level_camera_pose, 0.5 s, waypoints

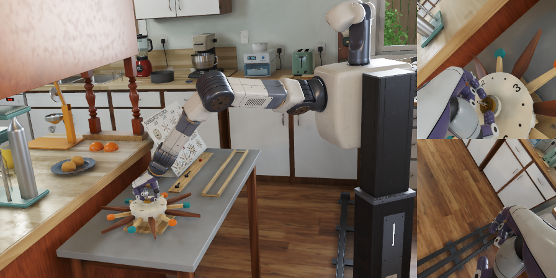R 630 576 2085, 0 100 0, -28 0 96, 27, tips 16 18 107, 16 76 107, 6 44 74, -10 41 66, -22 39 60. L -277 707 1527, 0 100 0, 93 0 -36, 12, tips 17 -28 107, 17 -65 108, 6 -45 62, -10 -43 56, -22 -42 51. Base. Camera 1593, -2 30 95, 100 8 0
R658644771500600500472500596027t500500500i500500500m500500500r500500500l500500500 L431677632500600500593500464012t500500500i500500500m500500500r500500500l500500500 B500500500

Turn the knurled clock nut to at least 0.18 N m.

R657644771500600500472500596026i500500501m500500499r500500499 L430677632500600500575500434000t500493497i501507497l501500501
